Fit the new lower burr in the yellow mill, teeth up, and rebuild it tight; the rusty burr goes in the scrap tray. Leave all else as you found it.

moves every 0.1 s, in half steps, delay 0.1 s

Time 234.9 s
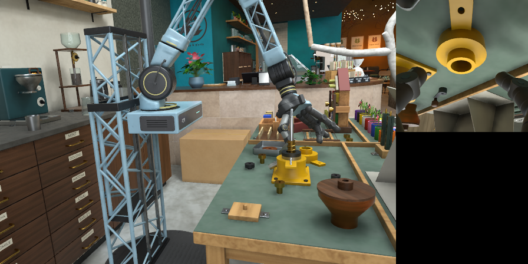C512 R591566503519587453594498534096t500439676i530624658m500558678r470625657e526404542

R502532500500504500500
R500540500
R498540500
R500532500
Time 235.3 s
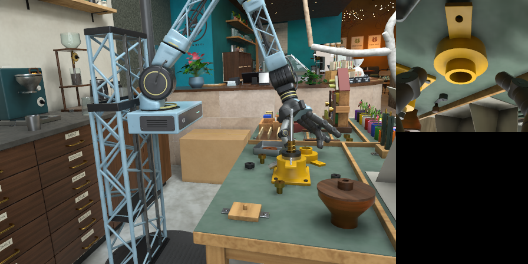C512 R591572503517587453595498532096t500439676i530625657m500558678r470625657e531407543

R500520500
hold
hold
R500500500
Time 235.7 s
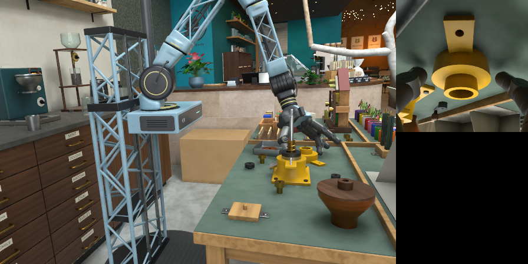C512 R591577503518587453595498532096t500439676i530625657m500558678r470625657e535410544

hold
R500500500500494500500t500503500m500497500
R498500500500486500500t500506500m500493500
R498500500500486500500t500509500m500490500
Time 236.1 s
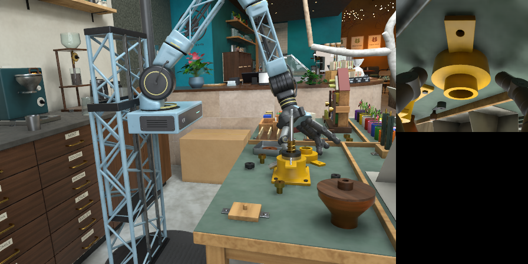C512 R591577503520587454593498536091t500441676i530625657m500555678r470625657e535410544

Rt500510500m500489500
Rt500508500m500495500
Rt500504500m500495500
Rm500493499r500499501
Rt500510499i500496503m500481497r500494505
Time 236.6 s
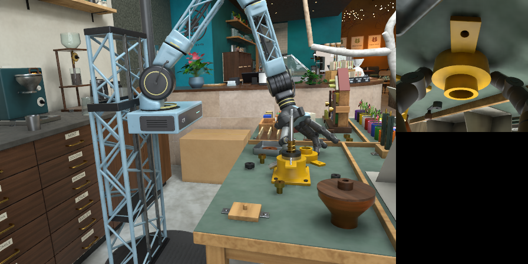C512 R591577503521587455592498539077t500448676i530625657m500548678r470625657e534410544

Rt500518497i500493506m500471494r500493506
R500498500t500520497i500493506m500470493r500492506
R500496500t500522497i500492506m500468493r500492506
R500492500i500492506r500492506
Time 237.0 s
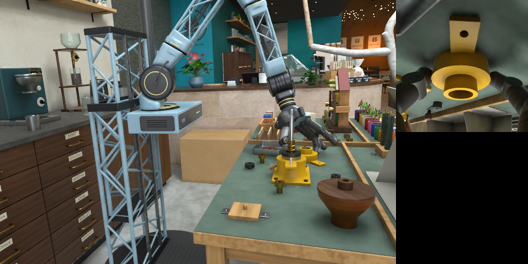C512 R591577503521587455592498539073t500449676i530617664m500546678r470616664e534409544

R500472500500502500500i500492506r500492505
R500442498500506500500i500492505r500492505
R497410496500514500500i500492505r500492505
R495392491500522500500i500494504r500492505e414448476
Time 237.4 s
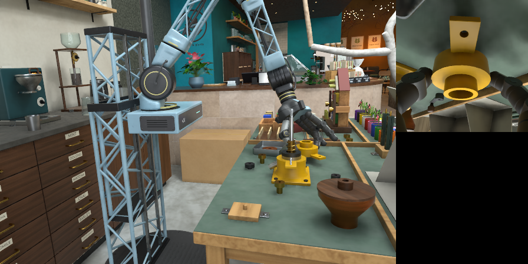C512 R591566503519586453594498534073t500449676i530606671m500546678r470606670e525403543

R490382485500528500500i500493504r500492505
R484380474500534500500i500495503r500493504
R477380463500538500500i500498501
R469388450500540502500i500498501
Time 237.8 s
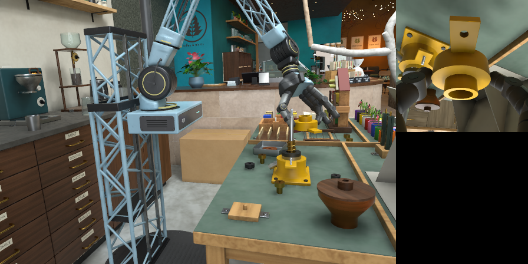C512 R588544498510586451599497515073t500449676i530601674m500546678r470598675e510395540

R459398435500540502500
R451412420500538500500
R443430409500536500500
R440450403500532502500
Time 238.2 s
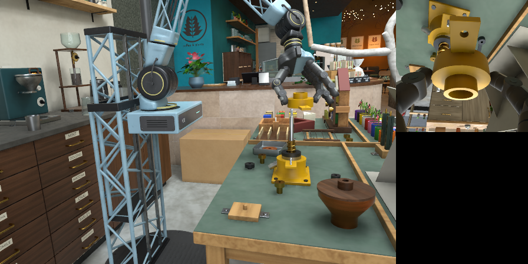C512 R577522481495587451599497484073t500449676i530600675m500546678r470597676e493389538

R443474411498526502500
R459504435498518500500
R474520461498510500500
R490516483
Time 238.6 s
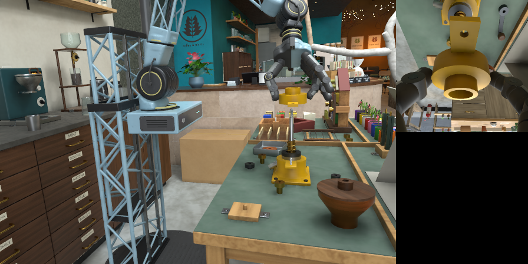C512 R568520468488587452596497471073t500449676i530600675m500546678r470597676e492389535

hold
hold
hold
hold
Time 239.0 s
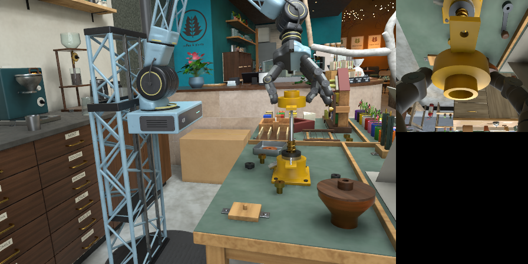C512 R567522466487587452595498470073t500449676i530600675m500546678r470597676e493389534

R500502500500502500500
R500512500
R500538500500502500500
R500562500
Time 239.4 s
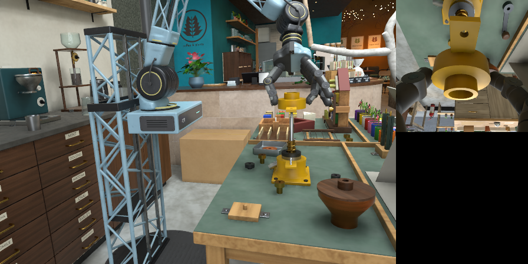C512 R567525466486587452595498469073t500449676i530600675m500546678r470597676e496390534

R500580500
R500588502
R500590502
R500586500
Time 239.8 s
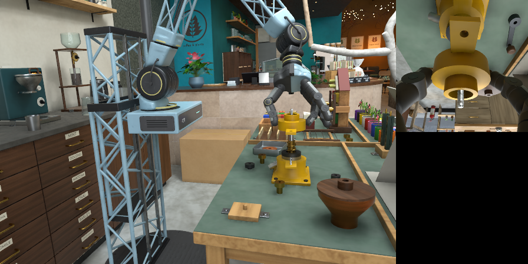C512 R567544466486587452595498468073t500449676i530600675m500546678r470597676e509396530

R498566500
R500542502
R500516502e511508490
R498504500
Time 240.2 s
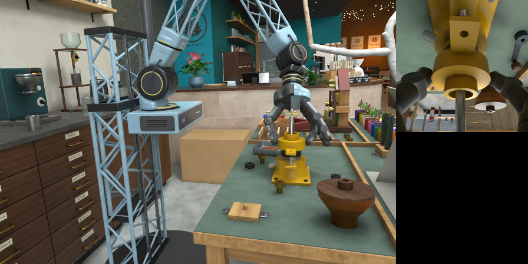C512 R568554467486587452595498469073t500449676i530600675m500546678r470597676e517400528

R498498498
hold
hold
hold
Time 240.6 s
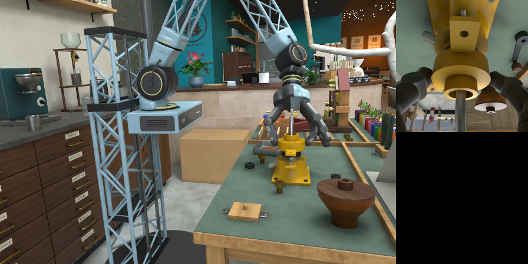C512 R567554466486587452595498469073t500449676i530600675m500546678r470597676e517400528

R500502502
R501506504500498500500
R500516502
R500526500
R500532500
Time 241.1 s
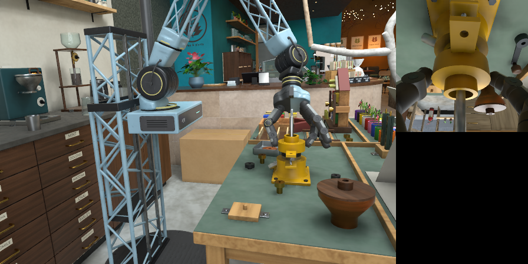C512 R567556467487587452595498469073t500449676i530600675m500546678r470597676e518400528

R500530500
R498518500
hold
hold
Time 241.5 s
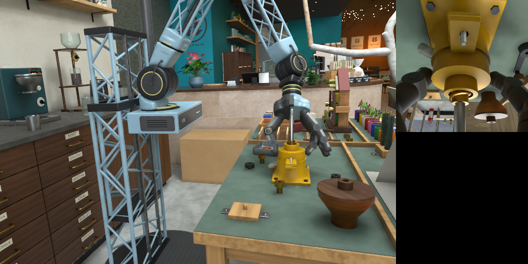C512 R568562466486587452595498469073t500449676i530600675m500546678r470597676e523403527

R500500500
Rt500516498i500499500m500475496
R500502500t500505499m500492499
Rt500499500i500501500m500501500
Ri500501500
Rt500499500
Rm500501500
R500496500t500497500m500502500
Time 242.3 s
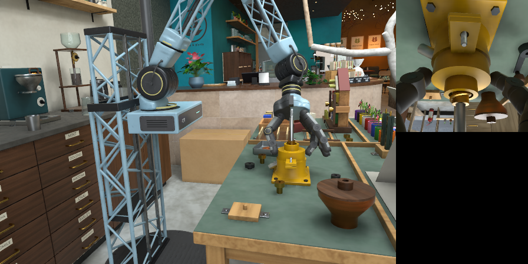C512 R567562467487587452595498469078t500447676i530600675m500548678r470597676e523404528

R498476502t500493500i500508495m500508500r500509495
R495454509t500490500i500513492m500511500r500516490
R484442532504494497500t500493500i500514491m500508500r500520487
R472446560510490497500t500497500i500514490r500516489
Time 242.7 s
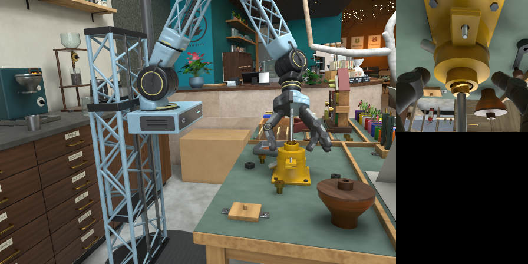C512 R567556468487587452595498470093t500440676i530609669m500557678r470608670e515398530

R458466589514486496500i500511491r500512491
R450496604518482496500i500510492r500508494
R452538604520480495500r500505496
R458568591518482496500
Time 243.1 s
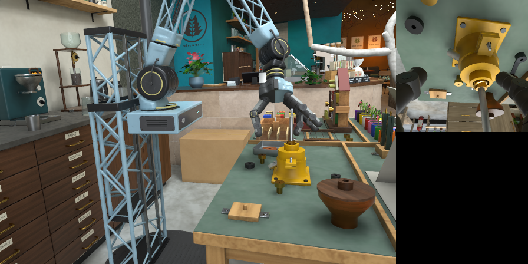C512 R559551485494591459598497480096t500439676i530621660m500558678r470622659e501392534

R471580567516486496500i500501499
R479572541512492498500
R489544520508496499500
hold
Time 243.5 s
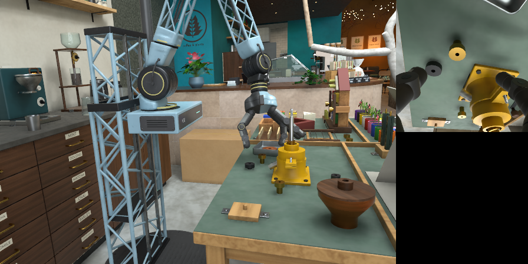C512 R552566500501595468599496490096t500439676i530623658m500558678r470624657e508395536

Ri500502498
hold
hold
Ri500503497
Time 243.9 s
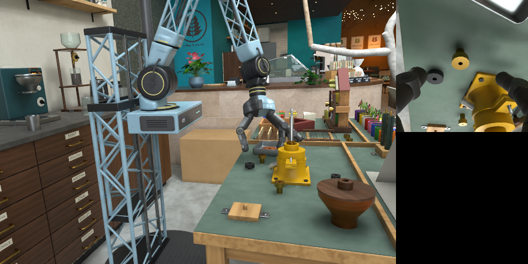C512 R552567500501595469599495490096t500439676i530623659m500558678r470624657e508395536

R500506502t500503500i500502498m500496500
R499514504t500507500m500493500
R499522506t500510500m500490500
R500524502t500510500m500489500
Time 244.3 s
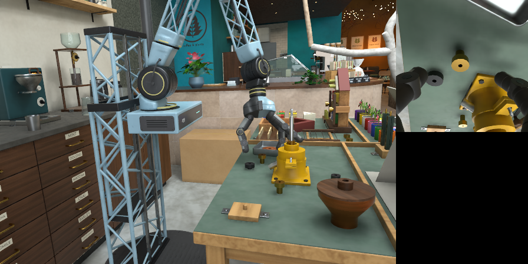C512 R552569501501595469599495490088t500443676i530622660m500554678r470624657e511396537

R500526500t500508500m500488500
R500522500t500508500m500488500e529514504
R500516500t500509500m500488500e518510501
Rt500511500m500488500e508504501
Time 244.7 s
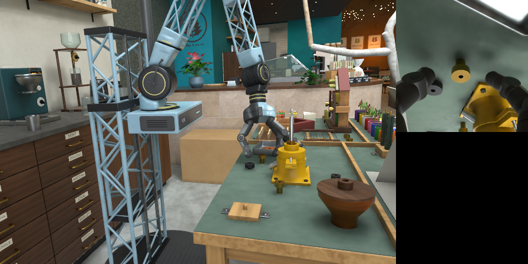C512 R552574501501595469599496490067t500451676i530622660m500542678r470624657e516398537

Rt500512500m500495500
Rt500512500m500495500
Rt500503499m500495499
Rt500507498i500499500m500484496r500497502
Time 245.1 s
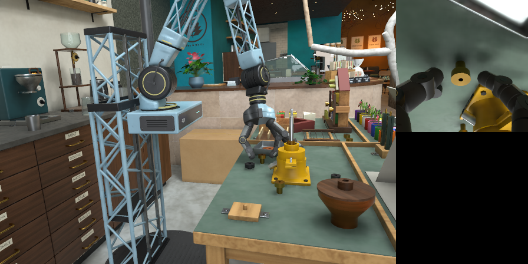C512 R552575501501595469599495490045t500463676i530622660m500532678r470624657e518399538

Rt500502500i500503497m500499500r500500499
R498500500500498500500t500505500m500499501r500501499
R498500500500496500500t500507501m500500502
Rt500510501
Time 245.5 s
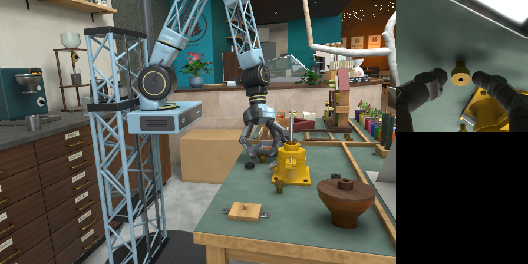C512 R552575501502595469600495491034t500469675i530620661m500526677r470624657e517399538

Rt500510500m500496500
Rt500505500m500495500
Rt500502499m500495499
Rt500508496i500501499m500484494r500495504
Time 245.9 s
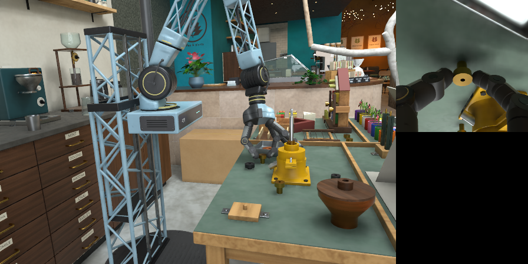C512 R552575501502595469600495492024t500476676i530621661m500523678r470625657e517399538

Rt500516494i500497502m500474489r500493506
Rt500519492i500494505m500472487r500493506
R500498500i500493505r500492506
R500494500t500519493i500495503r500492506
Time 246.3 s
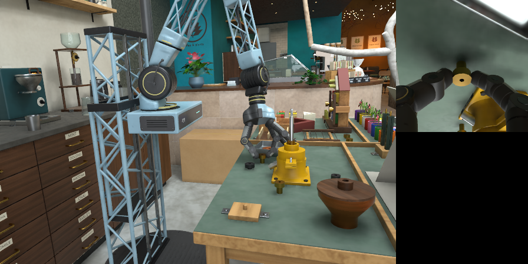C512 R552575501502595469600495492021t500477675i530615665m500521677r470619662e517399538

R500492500i500496503m500473488r500492506
R502482498500496500500i500493504r500492505
R505466495498490500500i500493504r500492505
R512450484500478500500i500496502r500493504
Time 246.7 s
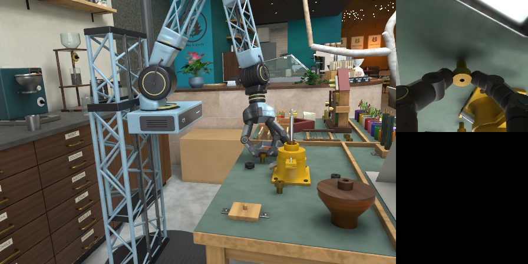C512 R552573501502595469600495493021t500477675i530609670m500521677r470610669e515398537

R526444472500462500500i500496502r500493504
R535448463500454500500i500495503r500494503
R535458465500456500500
R532466467500458500500i500496502r500496502
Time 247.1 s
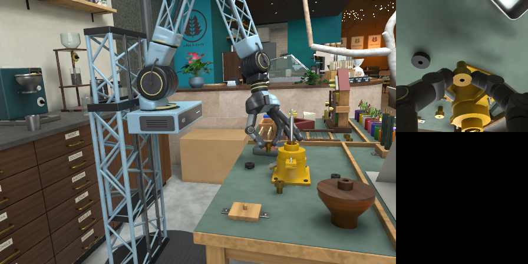C512 R558561495511595471598495521020t500477675i530601674m500521677r470600674e500392531

R530470468500458500500i500499500r500496502
R532472467500462500500
R532474467500464500500i500498500e479498477
R534476467500466498500e483500478
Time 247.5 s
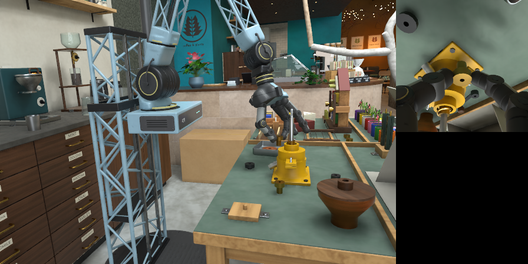C512 R565555488518595475587496548020t500477675i530599675m500521677r470596676e494391526

R532486469500472498500i500496501r500499500e492504471
R528494470500478500500e502506467
R518500481500488500500e503506477
Re501502492
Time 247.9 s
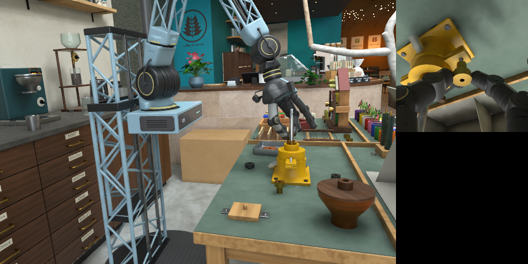C512 R571552483523595479577496563020t500477675i530594676m500521677r470595676e493391521

hold
hold
R498502498
R496506499
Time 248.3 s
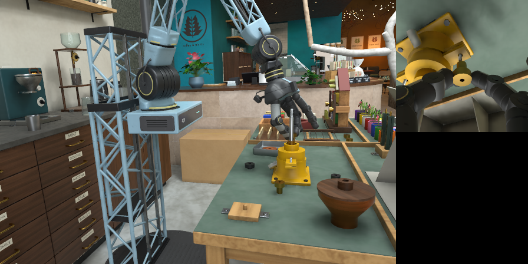C512 R572552482523595479576495564020t500477675i530594676m500521677r470595676e493392520

R496514501
R498520500
R500514500
hold
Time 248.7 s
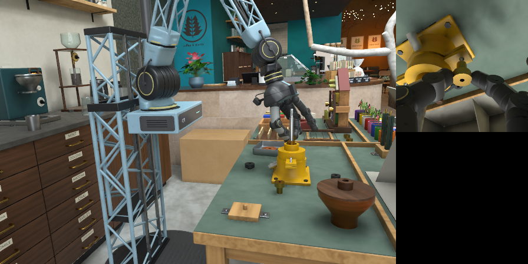C512 R571555482523595479576495564020t500477675i530594676m500521677r470595676e496393519

hold
R500504500
R500508500
R502508502500498500500
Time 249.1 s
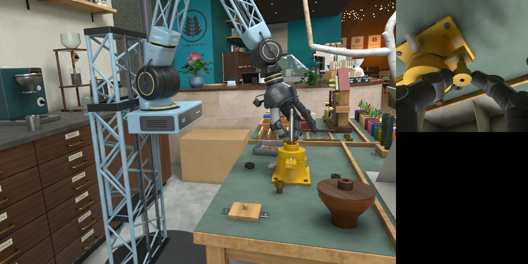C512 R571556482523595479576495564020t500477675i530594676m500521677r470595676e497393519

R502506502
R502504500500504500500
R502502502500514500500
R502502502500530500500e519502518
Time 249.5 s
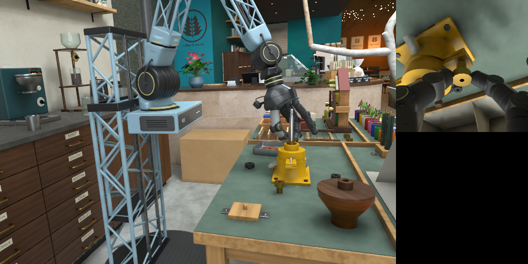C512 R571557482523595479578495563020t500477675i530594676m500521677r470595676e499393520

R504502501500544500500
R504502501500550500500
R504502501500554500500
R506502501500570500500
